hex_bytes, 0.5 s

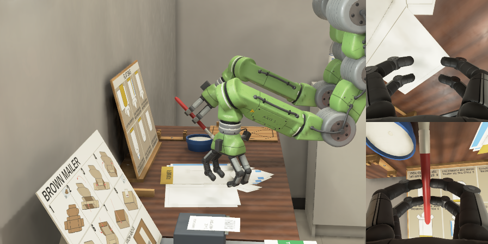R 24 486 2056, -69 71 16, -22 0 -98, 8, tips 18 -13 130, 18 11 130, -18 11 130, -18 -13 130. L 118 566 1606, -5 100 5, 71 7 -70, 44, tips 18 30 131, 18 -30 130, -18 -30 131, -18 30 130. Base. Camera 617, 0 24 97, 100 0 0

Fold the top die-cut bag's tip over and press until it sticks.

972AE26D36E38006DCFFF800800800800800800800800800800800800800800800800800800A57800800800800800800800800800800800800800800800
